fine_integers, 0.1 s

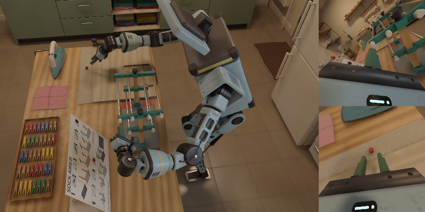R 726 -365 72, 66 -12 -74, -17 -99 0, 32. L 547 368 269, 11 -99 -7, -65 -2 -76, 0. Base. Camera 477 1202 1384, -9 -65 -76, -99 11 2
72572,-36512,7170,28601,-2438,11084,3208,54677,36840,26869,8141,-18811,18257,0,0,0,0

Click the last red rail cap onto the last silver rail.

73330,-36577,6370,28595,-2432,11095,3208,54672,36833,26871,8141,-18811,18256,0,-7,21,0
